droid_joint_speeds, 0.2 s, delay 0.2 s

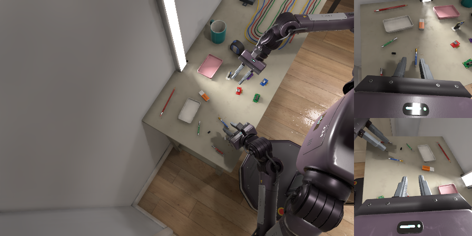R joints 25 67 -32 115 -52 11 -144, 468 -150 130, 27 74 -62, 96 -16 22, 28. L joints -1 40 -59 135 36 -61 -167, 399 50 75, 70 -25 -67, -34 -94 0, 32. Torso joints 727. Camera 308 355 1145, 28 -20 -94, -84 -53 -14

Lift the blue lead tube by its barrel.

[0.00, -0.02, -0.01, 0.01, 0.01, -0.03, 0.00, 0.75, 0.04, 0.01, -0.05, -0.05, -0.03, 0.03, 0.08, 0.71, 0.003]
